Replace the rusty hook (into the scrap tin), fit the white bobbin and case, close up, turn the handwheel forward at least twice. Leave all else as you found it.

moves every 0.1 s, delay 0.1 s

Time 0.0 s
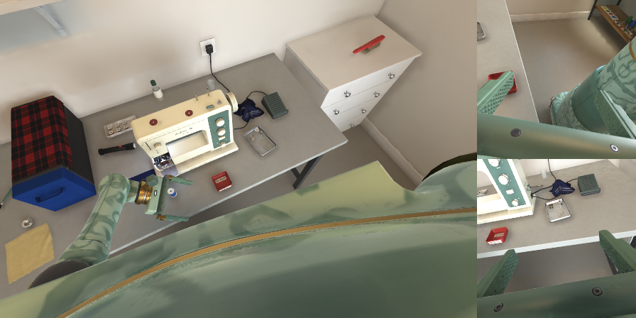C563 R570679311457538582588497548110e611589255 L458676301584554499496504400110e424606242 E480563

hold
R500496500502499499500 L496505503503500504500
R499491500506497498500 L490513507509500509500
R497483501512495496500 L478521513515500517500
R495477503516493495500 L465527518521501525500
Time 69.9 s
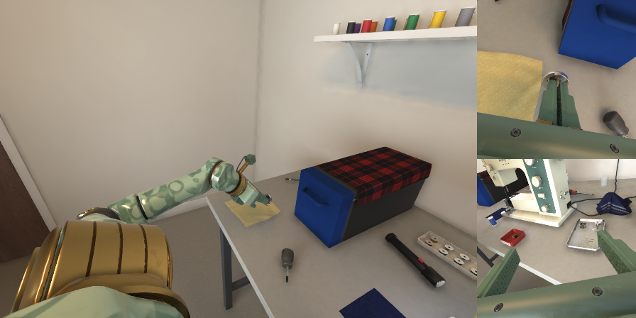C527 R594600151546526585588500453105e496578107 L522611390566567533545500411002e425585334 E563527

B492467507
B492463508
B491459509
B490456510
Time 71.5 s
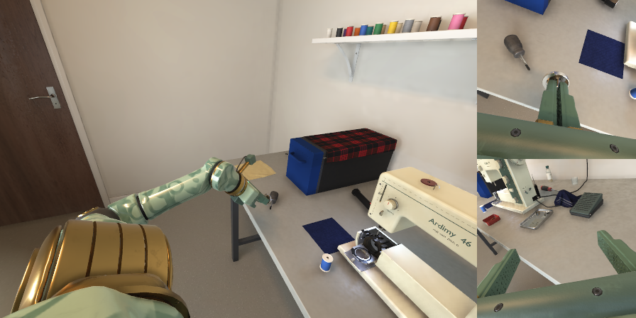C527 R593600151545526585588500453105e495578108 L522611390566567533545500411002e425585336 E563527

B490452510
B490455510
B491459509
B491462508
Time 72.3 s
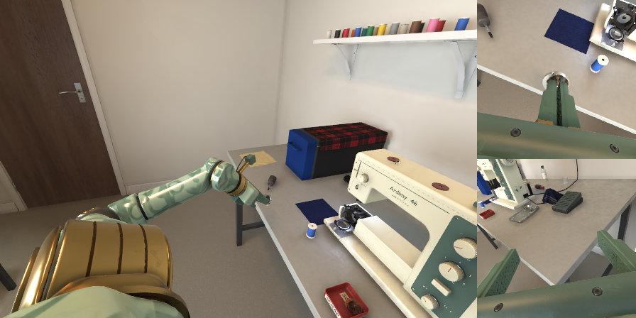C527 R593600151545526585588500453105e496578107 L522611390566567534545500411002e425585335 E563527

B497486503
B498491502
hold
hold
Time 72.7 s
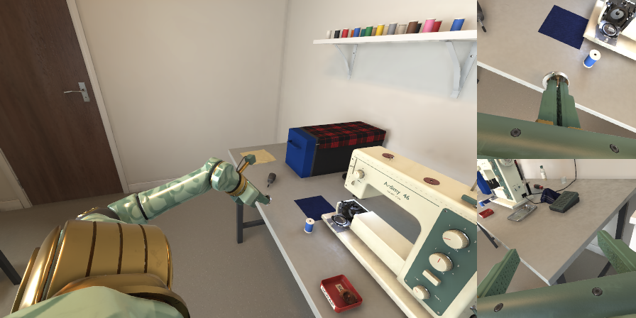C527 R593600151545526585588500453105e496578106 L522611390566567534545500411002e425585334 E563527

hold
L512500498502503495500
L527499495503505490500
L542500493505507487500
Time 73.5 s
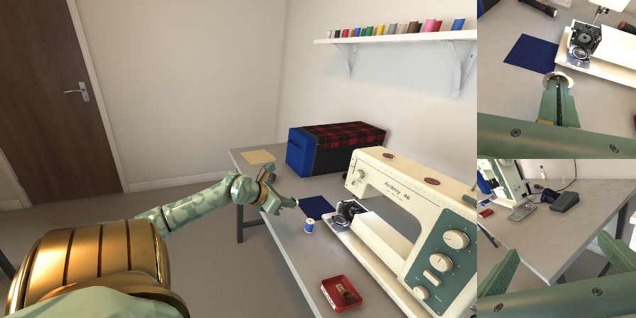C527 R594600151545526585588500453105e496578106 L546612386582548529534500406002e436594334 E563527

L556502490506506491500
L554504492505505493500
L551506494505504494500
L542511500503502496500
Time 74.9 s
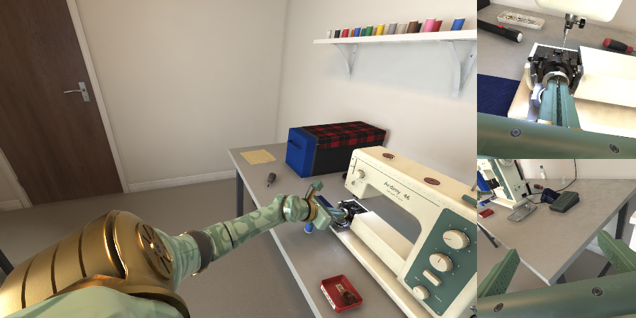C527 R593600151545526585588500453105e496578106 L585621385591534525525505403002e473603334 E563527

L502502503498500511500
L502502504497500514500
L502503503497499514500
L504503503498499509500
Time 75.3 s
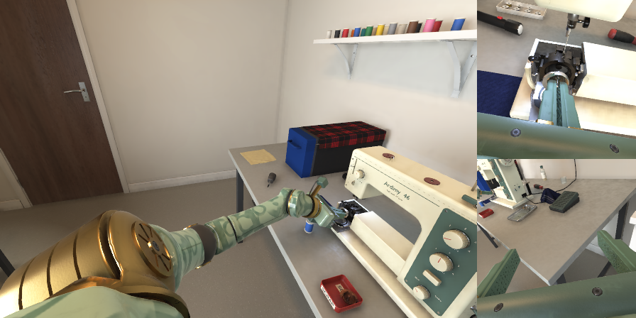C527 R593600151545526585588500453105e496578106 L586622386586545524524506403002e476600337 E563527

L506503502
L506502501
L505500501
L503499501
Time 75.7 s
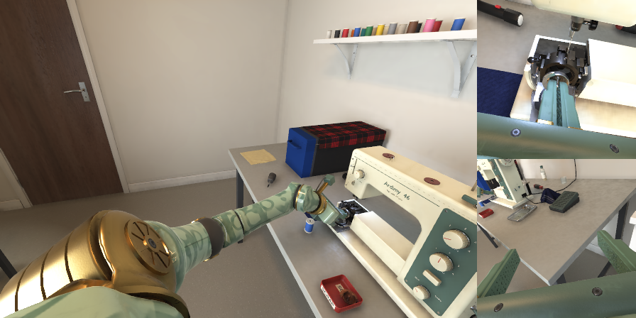C527 R593600151545526585588500453105e496578106 L588624387582553524524506403002e480597339 E563527

L503500501500500499500
L503501500501500494500e502508493
L503500500503500489500
L503501500504500486500
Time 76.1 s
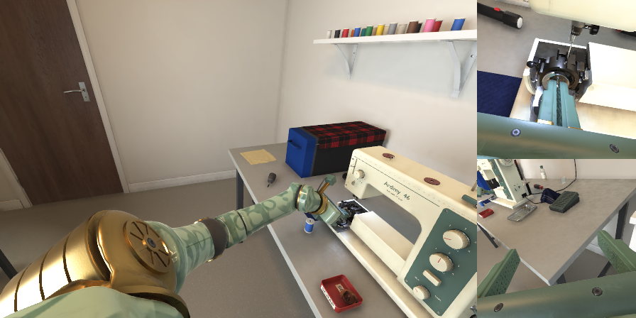C527 R593600151545526585588500453105e496578106 L590624388583550524524505403002e481598338 E563527

L503500501504500487500
L502500501503500492500
L500500500501500497500
hold
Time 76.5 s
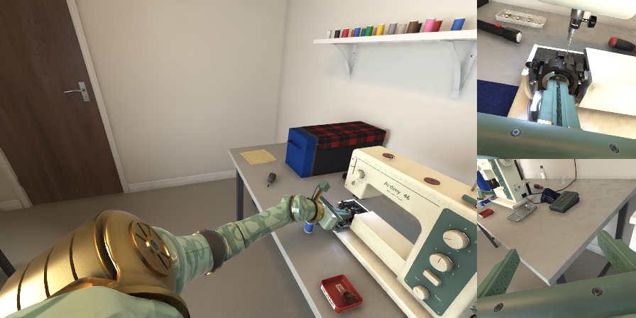C527 R593600151545526585588500453105e496578106 L591624388590534526525506403002e480602334 E563527

hold
L500499500
hold
L500499500
L501499499500500499500
L502499499
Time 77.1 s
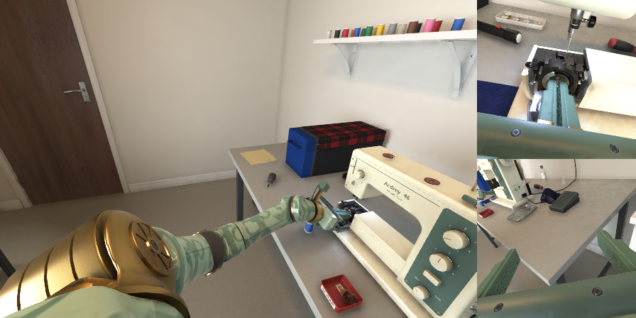C527 R593600151545526585588500453105e496578106 L591624388591534526525506403002e481602334 E563527

L502499499
L502498500
L502498500
hold
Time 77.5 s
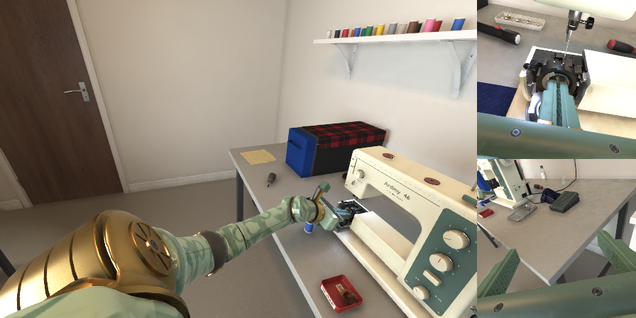C527 R593600151545526585588500453105e496578106 L592624388591533526525506403002e481602334 E563527

L501498500
hold
hold
hold
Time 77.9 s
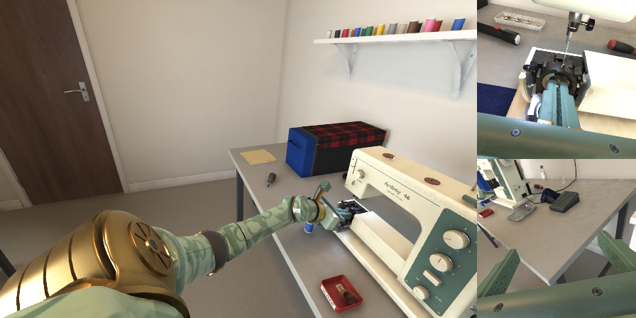C527 R593600151545526585588500453105e496578106 L592624388591533526525506403002e482602334 E563527

L500499500
hold
hold
L500499500499500500510
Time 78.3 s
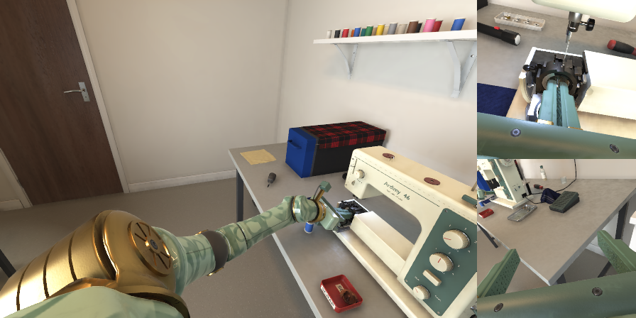C527 R593600151545526585588500453105e496578106 L592624388591533526525506403002e482602334 E563527

L500499500499500500506
hold
L499500499
L497500499
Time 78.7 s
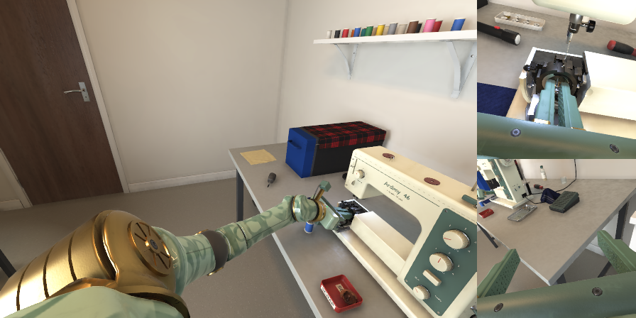C527 R594600151545526585588500453105e496578106 L592623388591534525525505403007e482602334 E563527

L495501499500500501500
L493500498500500503500
L489499497499500505500
L486498496499500505500
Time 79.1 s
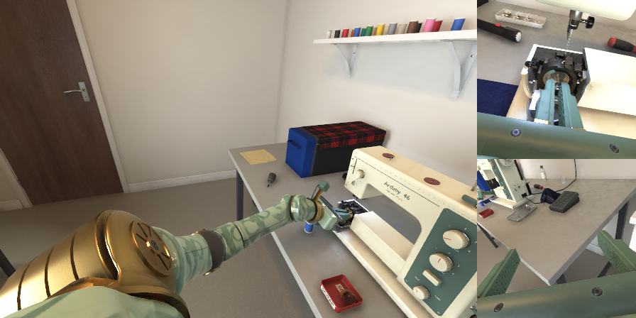C527 R593600151545526585588500453105e496578106 L590624387590536525525505403007e480602334 E563527

L483496495499500502500
L483495495500501499500
L486494496
L491495497501500498500
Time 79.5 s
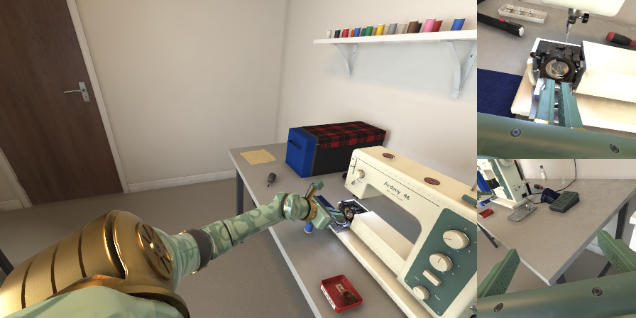C527 R594600151545526585588500453105e496578106 L583622385589538525525505403007e473602335 E563527

L495497499
L498499500500500499500
hold
hold
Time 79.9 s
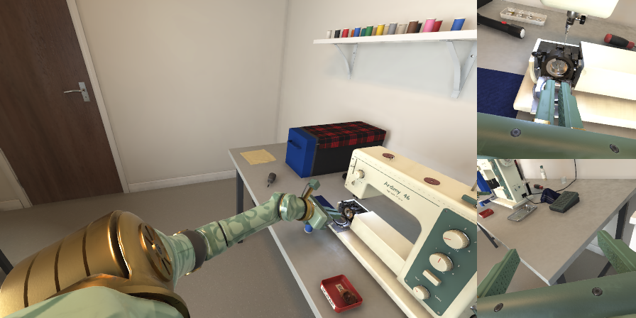C527 R593600151545526585588500453105e496578106 L582621385590537525525505403007e469603335 E563527

L496502499498497502503
L493504498496493504505
L492508498495492505500
L493511499496493505500
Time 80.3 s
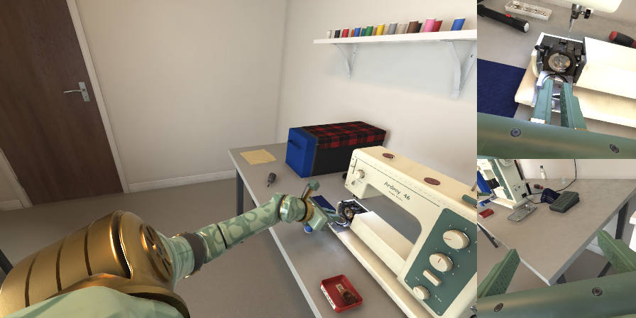C527 R594600151545526585588500453105e496578106 L580623384587541529531503405012e469604334 E563527

L496514499498496503500
L498515499
L501512500
L503507501
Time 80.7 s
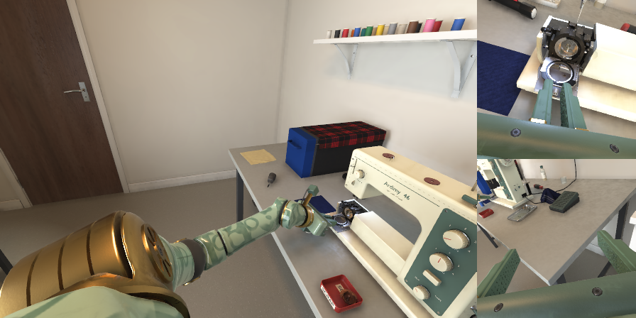C527 R593600151545526585588500453105e496578106 L578628384583545532535501406012e469606331 E563527

L505501502
L505499502
L504498501
L503497500
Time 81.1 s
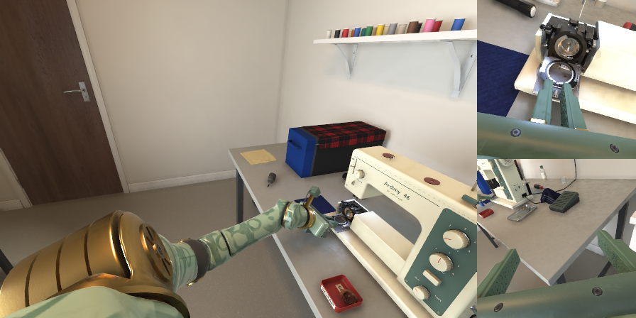C527 R593600151545526585588500453105e496578106 L580629385584545532535501406012e471606331 E563527

L502494500
L502491501
L501491501
L501490500500501500500
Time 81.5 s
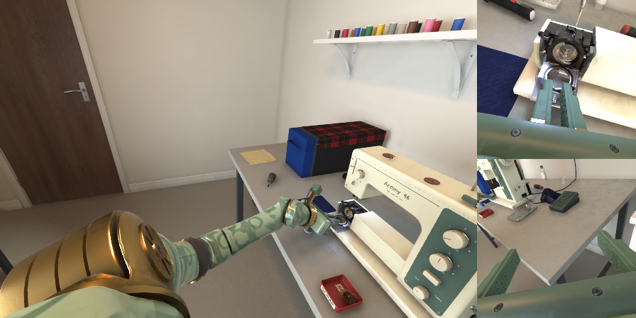C527 R593600151545526585588500453105e496578106 L581627385584545532535501406012e472606332 E563527

L502489500500503499500
L503487501500504499500
L505486502500504499500
L507486502500504498500
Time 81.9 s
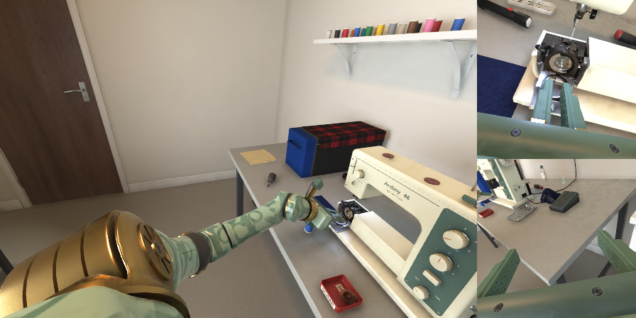C527 R593600151545526585588500453105e496578106 L582622385585544529531501405012e472604334 E563527

L509488502500505498500
L510488502501505499500
L511490502
L511493503
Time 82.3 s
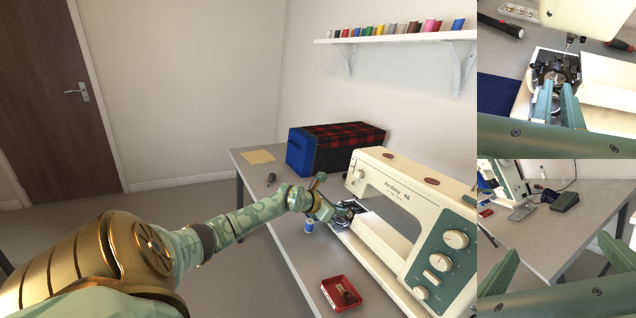C527 R593600151545526585588500453105e496578106 L586617386588542523525501403012e474600337 E563527

L511495503
L509496503
L508498502
L507499501
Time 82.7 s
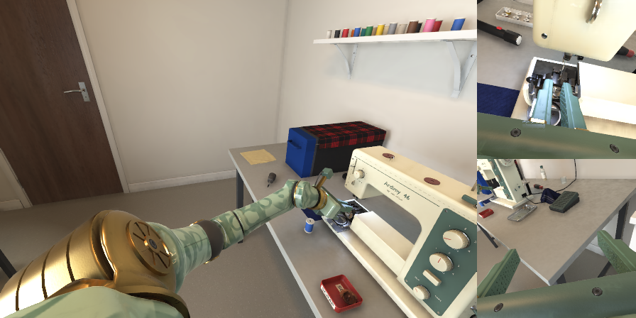C527 R593600151545526585588500453105e496578106 L590615387588542523525501403012e479598338 E563527

hold
hold
L494500499
L488501498500500499500
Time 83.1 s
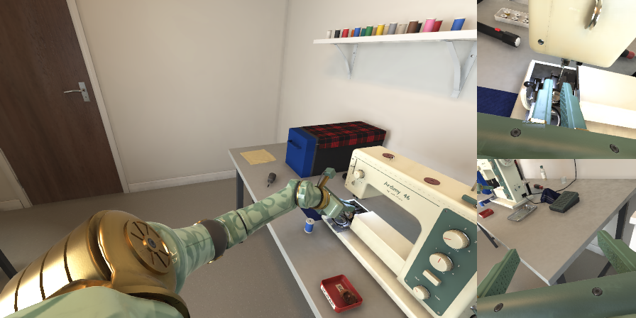C527 R593600151545526585588500453105e496578106 L592615387588542523525501403012e481598338 E563527

L485506497500500498500
L484512496500500497500
L484515496501500497500
L484515496501500497500
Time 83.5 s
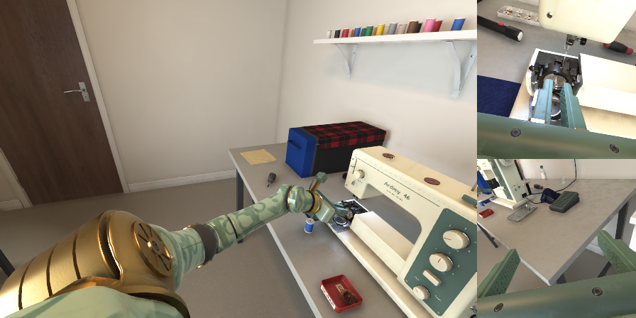C527 R593600151545526585588500453105e496578106 L586619386589540523525501403012e475600337 E563527

L490509498
L496503499500500499500
hold
hold
hold
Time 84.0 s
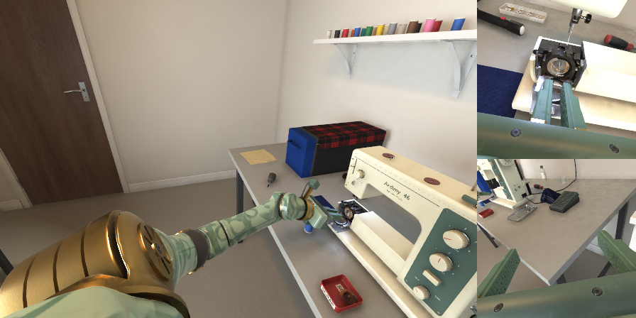C527 R593600151545526585588500453105e496578106 L582622385590537524525501403012e471603335 E563527

hold
hold
L500499499
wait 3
L496501499499497502500e499505495
L492503497498494505500
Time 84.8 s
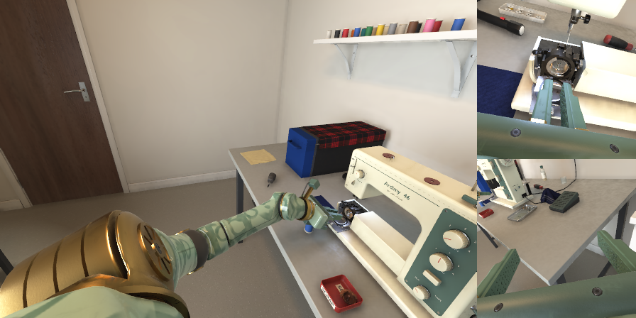C527 R593600151545526585588500453105e496578106 L582622385590537524525501403012e471603335 E563527

L490507496498493506500
L491510498499493505500
L495513499
L498514500
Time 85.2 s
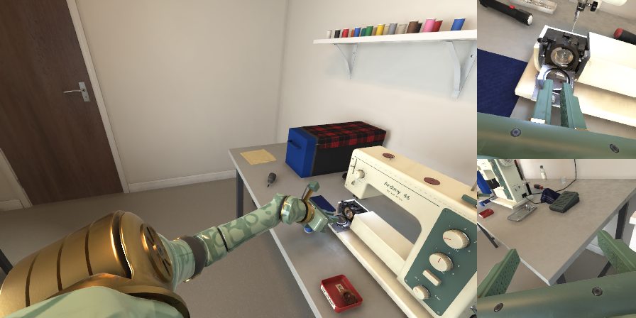C527 R593600151545526585588500453105e496578106 L579624384584544531534501406012e469606332 E563527

L501511500
L502506501
L504502501
L506500502
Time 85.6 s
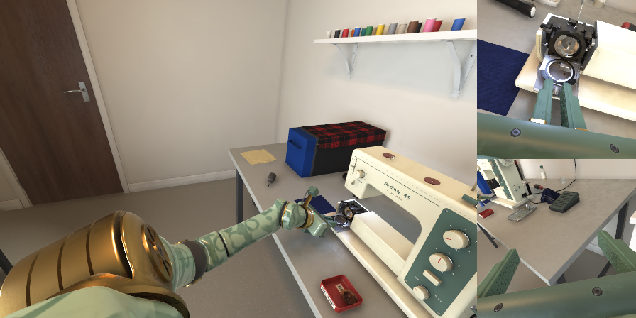C527 R593600151545526585588500453105e496578106 L579629384584545531535501406012e470607331 E563527

L505498501
L503497500
L502495500
L501492501
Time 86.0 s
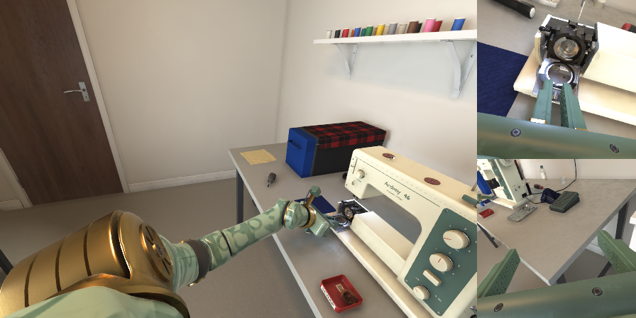C527 R593600151545526585588500453105e496578106 L581629385584545531535501406012e472606331 E563527

L501490501
L501490500500501500500
L502489500500502500500
L503488501500504499500
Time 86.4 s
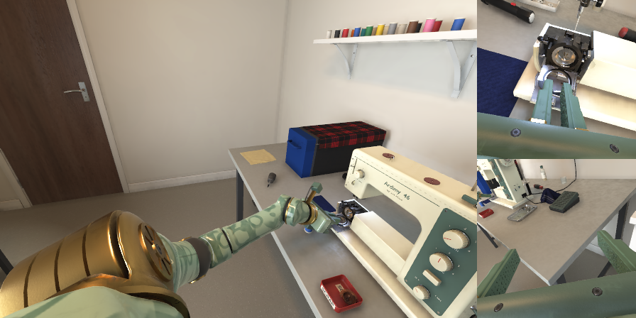C527 R593600151545526585588500453105e496578106 L581625385584545531534501406012e472605332 E563527

L505486502500504498500
L507486502501505498500
L509487502501505499500
L510488502500504499500
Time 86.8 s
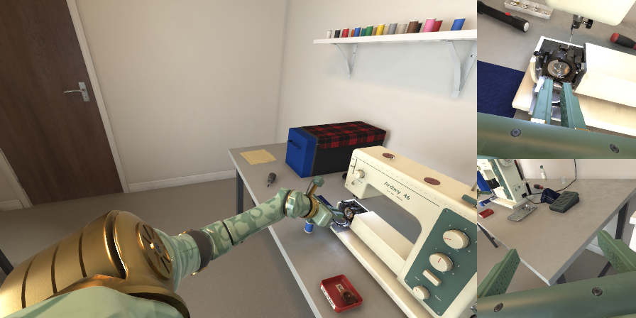C527 R593600151545526585588500453105e496578106 L583620385586543527529501404012e473602335 E563527

L511491503
L511493503500501500500
L511494502
L510496502
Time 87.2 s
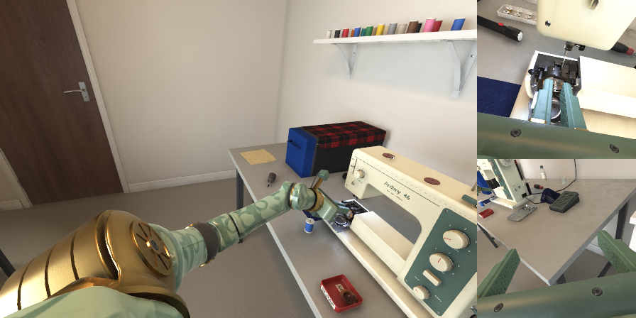C527 R593600151545526585588500453105e496578106 L588616387588542523525501403012e477599337 E563527

L509498502
L509499503
hold
L501499500
